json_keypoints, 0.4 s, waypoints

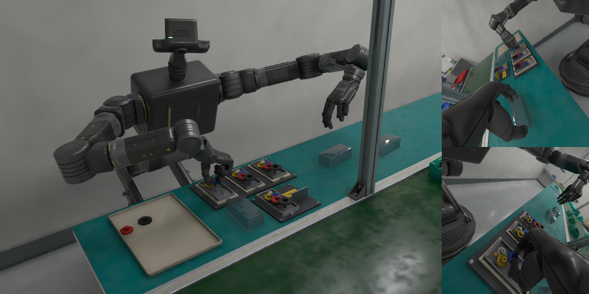R 460 -71 30, 0 0 -100, -21 98 0, 0, tips 18 35 106, 19 56 108, 7 45 62, -10 42 56, -22 42 51. L 502 380 121, 0 0 -100, -17 99 0, 59, tips 15 -10 125, 24 -84 125, 6 -84 125, -10 -40 66, -21 -39 60. Base. Camera 1400 -604 661, -78 46 -43, 54 84 -7
{"right": {"points": [460.4, -71.2, 150.3, 462.5, -80.9, 30.3, 458.2, -61.0, 30.3], "thumb": [17.7, 35.2, 106.1], "index": [18.6, 56.1, 107.8], "middle": [6.7, 45.1, 62.2], "ring": [-10.0, 42.1, 56.2], "little": [-21.9, 42.1, 51.0]}, "left": {"points": [501.9, 380.9, 240.7, 495.2, 419.5, 120.6, 508.6, 341.2, 120.9], "thumb": [15.2, -9.8, 124.6], "index": [23.8, -84.3, 125.3], "middle": [6.2, -84.2, 125.5], "ring": [-9.6, -40.3, 66.0], "little": [-21.2, -39.0, 59.8]}, "base": [0.0, 0.0, 0.000]}

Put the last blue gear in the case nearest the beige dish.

{"right": {"points": [460.3, -71.6, 142.3, 462.4, -82.1, 22.3, 457.9, -61.0, 22.3], "thumb": [17.6, 34.0, 106.2], "index": [18.6, 57.1, 107.8], "middle": [6.7, 44.3, 62.7], "ring": [-10.0, 41.4, 56.2], "little": [-21.2, 41.4, 51.5]}, "left": {"points": [502.0, 380.9, 240.7, 495.3, 419.7, 120.5, 508.7, 341.1, 120.8], "thumb": [15.4, -9.3, 124.6], "index": [23.7, -83.7, 125.3], "middle": [6.2, -83.9, 125.4], "little": [-20.8, -38.9, 59.6]}}
